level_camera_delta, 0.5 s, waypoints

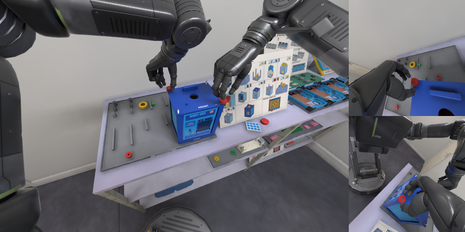R 160 227 309, 2 100 0, -89 2 -45, 26, tips 15 27 124, 23 67 125, 6 67 125, -10 40 66, -21 39 59. L -38 239 382, 2 100 1, 73 -1 -68, 31, tips 20 -22 125, 24 -68 125, 6 -67 125, -10 -41 66, -21 -39 60. Base. Head 12 38. Camera 471, -2 73 68, 100 3 0

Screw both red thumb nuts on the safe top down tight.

R500501500500500500499t500500500i500500500m500499500r500500501l500500500 L510490504499500500496t495495499i500500500m500500500r500500500l500500500 B500500499 E498500
